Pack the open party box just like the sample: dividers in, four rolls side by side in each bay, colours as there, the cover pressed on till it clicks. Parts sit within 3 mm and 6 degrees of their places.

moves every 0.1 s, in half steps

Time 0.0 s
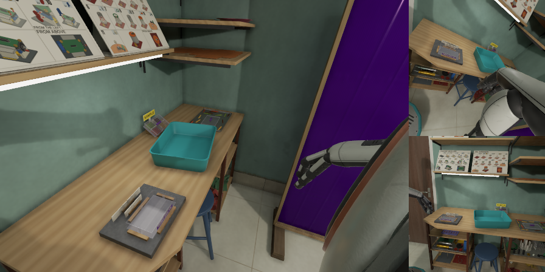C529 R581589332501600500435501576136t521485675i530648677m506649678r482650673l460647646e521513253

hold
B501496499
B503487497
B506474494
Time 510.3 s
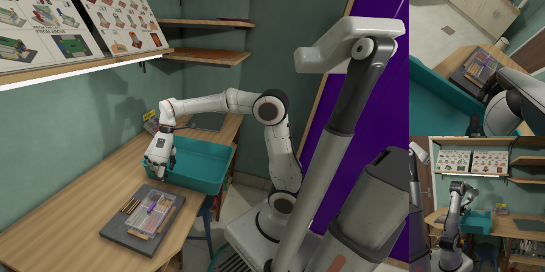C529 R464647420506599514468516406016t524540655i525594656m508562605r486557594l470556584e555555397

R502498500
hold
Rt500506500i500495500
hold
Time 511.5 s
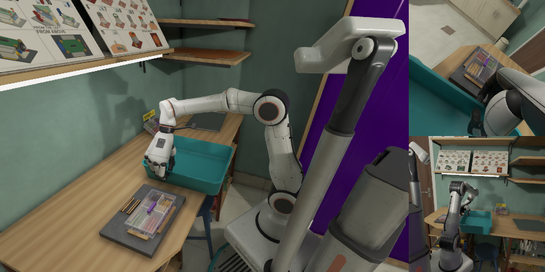C529 R464647420505599515468516406000t524551655i526581657m509561605r486557594l470556584e555555397

Rt500504500i500494500
Rt500504500i501494500
Rt500504500i500499499
Rt500504500
Rt500502498i500496498m500501500r500500499
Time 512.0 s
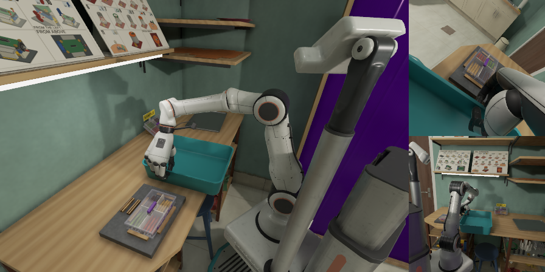C529 R464647420505599515468516407000t524555655i526578657m509562606r486557594l470556584e555555397

Rt501506496i502489496m500500496r500501496l500500497
Rt502511493i503485492m500499495r500500496l501500496
Rt502513493i503485492m500500495r500500496l501501496
Rt502514493m500500495r500500496l501501496
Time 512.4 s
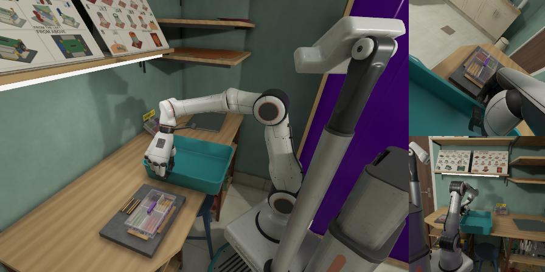C529 R464647420505599514468515406000t525555654i526575657m509561600r486557590l470556580e555555397

R501496506500502500500m500500496r500500496
R497496518500506500500m500500496r500501496l500501497
R493496527500512500500t502514492m500500496r500501496l500501497
R491496533502514500500m500500496r499501496l500501497
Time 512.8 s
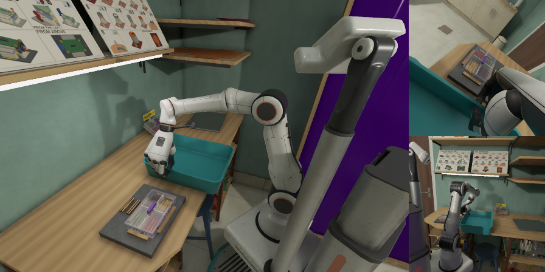C529 R463647424506599513464515408000t525555655i527574657m509562595r486558584l470558576e554555399

R491498537502516500500m500500496r499501496l500501497
R488498540502518500500
R487498544502518500500m500501497r500502498l500501498
R488496549502520500500
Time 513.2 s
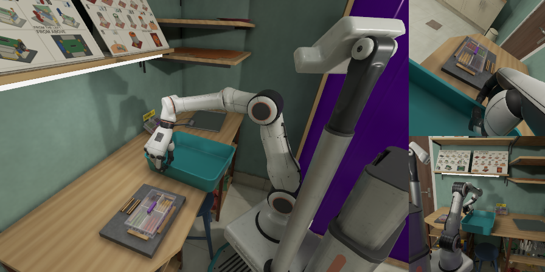C529 R460647433508599513452515413000t525555655i527574657m509562590r486559581l469559573e552557402

R488496551502524500500m500502498r500502499
R487498555502526500500
R486498558502526500500
R486496560502528500500
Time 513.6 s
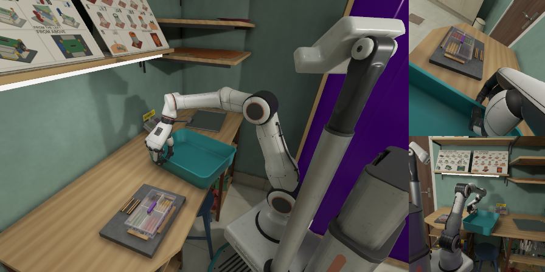C529 R457647445511599510437515424000t525555655i527575657m509564589r486561580l469559572e549559407

R486496562504530501500
R487496565504530501500
R489498565504530501500
R489498565504530501500
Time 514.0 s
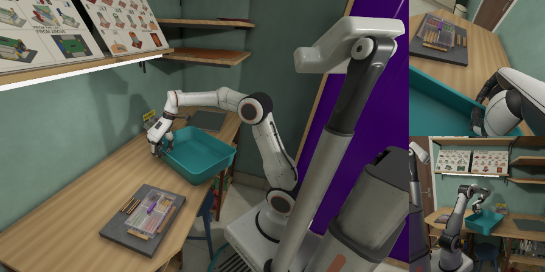C529 R453647459513599508421515440000t524555655i527575657m509564589r486561580l469559572e547562412

R489496565504532501500
R488498569502534500500
R491498567502532500500
R491498566504530501500
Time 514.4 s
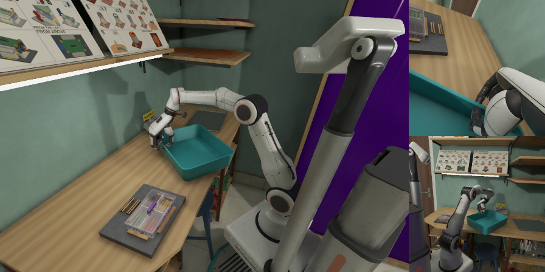C529 R451647473515599504409515461000t524555655i527575657m509564589r486561580l469559572e544566418

R491498566504530501500
R493498564502530500500
R494498562502530500500
R495498558504528499500
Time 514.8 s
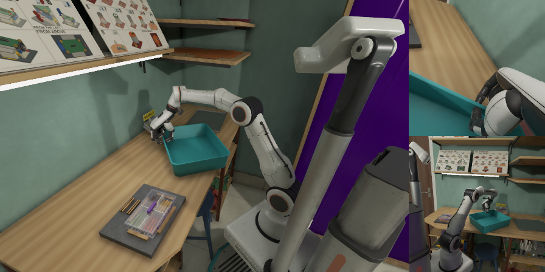C529 R449647487515599501403515483000t524555655i527575657m509564589r486561580l469559572e542570424

R495498558504526499500
R495498556502524500500
R498498551502522500500
R499498547502522498500
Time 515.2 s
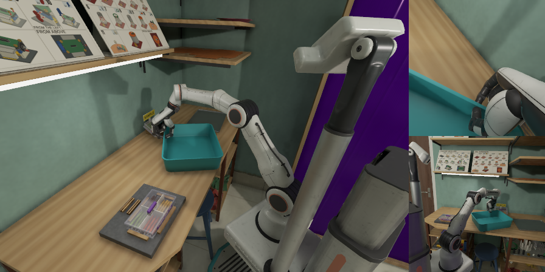C529 R448647500515599498401515501000t524555655i527575657m509564589r486561580l469559572e540575429

R498498542502520498500
R499498538502516498500
R499498535502514500500
R500498531502512500500
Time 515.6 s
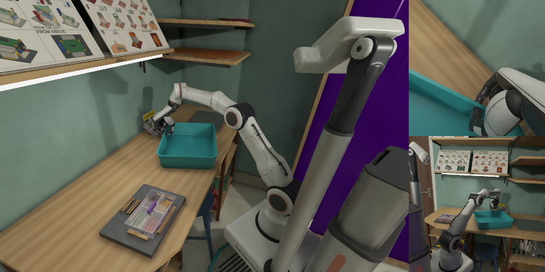C529 R447647509515599497402515514000t524555655i527575657m509564589r486561580l469559572e538579433

R500498520502508498500t501508496i501493496
R500498508502504498500t500499500i500499500
R502498498i500501500
Rt500499500i500502500
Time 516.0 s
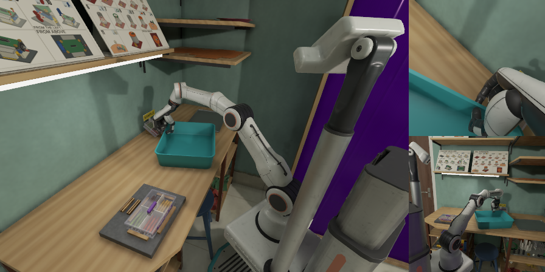C529 R447646511515599497403515518000t524553655i526575657m509564589r486561580l469559572e538581434

Rt500498500i500503500
Rt501497500i500503500
Rt501492500i499510500m500499506r500499502l501498504
Rt500487501i498514499m500497510r500497509l500498504
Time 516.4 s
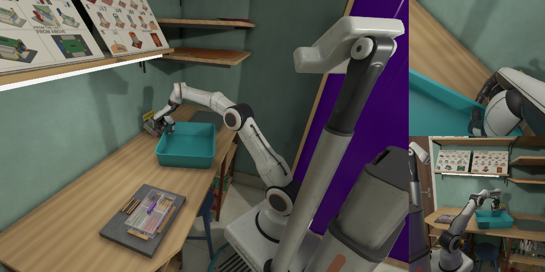C529 R447647511515599497403516518001t525549655i526581657m509563590r486560581l469559573e538581434

Ri498513499m500498512r500499507l501497508
R502498500t500495500m500500509r500499504
Rm500501506r500500503l500500504
Rl500500503
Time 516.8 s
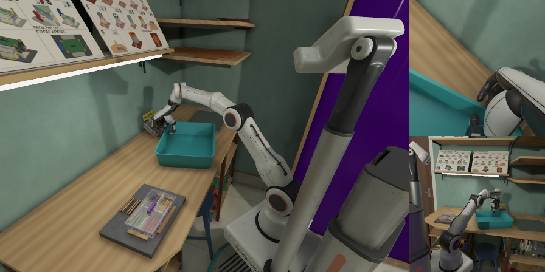C529 R447647511515599497403516518017t524539655i524594656m509562603r486558588l469556581e538581434

Rr500500503
Rm500500501r500500503l501500502
R502492498l501500502
R502480498r500499502
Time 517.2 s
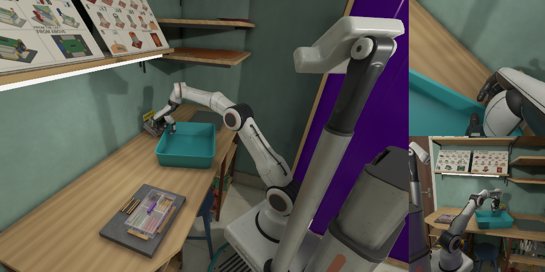C529 R447646511515599497403516518017t524540655i524594656m509562605r486558592l470556584e538581434

R502460498r500499502
R502438500
R502444500
R502472498
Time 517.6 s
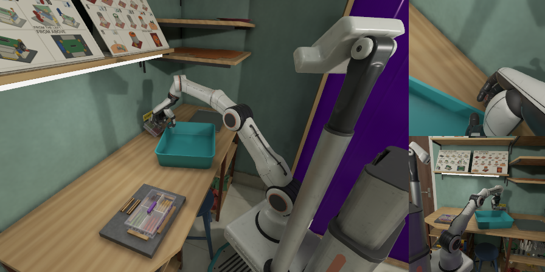C529 R447635511515599498403515518017t524540655i524594656m509562605r486557594l470556585e537581435

hold
hold
hold
hold
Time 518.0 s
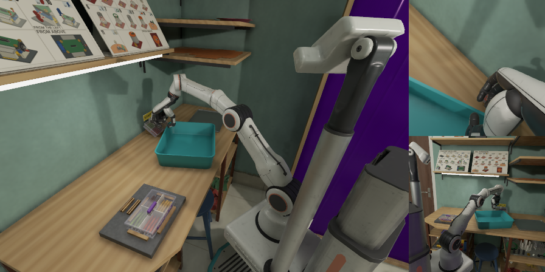C529 R447635511515599497403516518017t524540655i524594656m509562605r486557594l470556585e537582435

R520480480t500497499i500503500
R540464461t499491501i499508501
R548452452i499508502
R546458452t499495502i499505502
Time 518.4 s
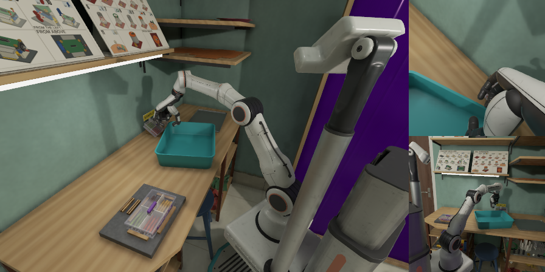C529 R454628503515599498403515518029t524532656i523602658m509562605r486557594l470556585e544571427

R544460454
R546458452
R546458454
R543460456
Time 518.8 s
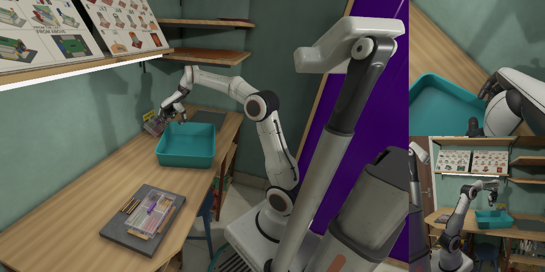C529 R464620493514599498403515518030t523531657i523603659m509562605r486557594l470556585e554561417

R526474472
R510490490
hold
hold
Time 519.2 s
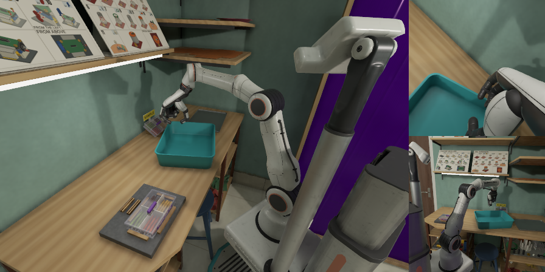C529 R466618491515599497403515518030t523531657i523603659m509562605r486557594l470556585e556559413

hold
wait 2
R500498498
hold
R502498498
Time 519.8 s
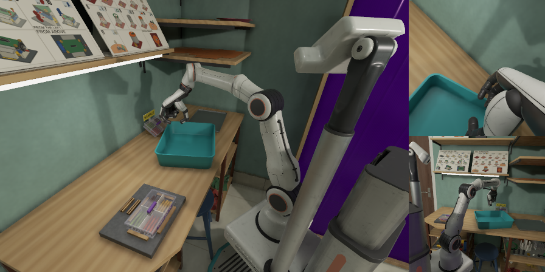C529 R466618491515599497403516518030t523531657i523603659m509562605r486557594l470556585e556559414

hold
hold
hold
hold
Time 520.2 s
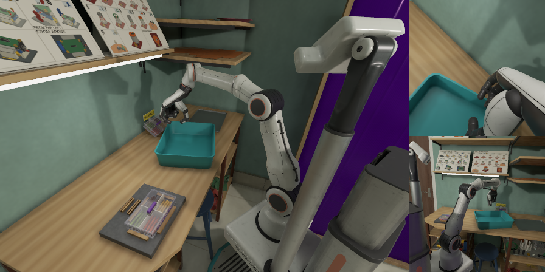C529 R466618491515599497403516518030t523531657i523603659m509562605r486557594l470556585e556559414

hold
hold
hold
hold
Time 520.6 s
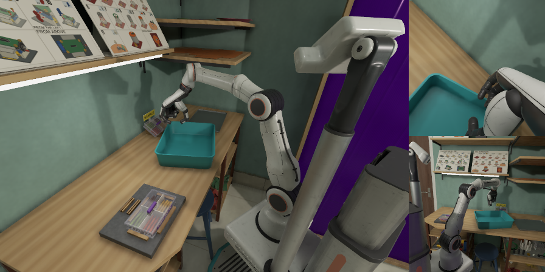C529 R466618491515599497403516518030t523531657i523603659m509562605r486557594l470556585e556559414

done
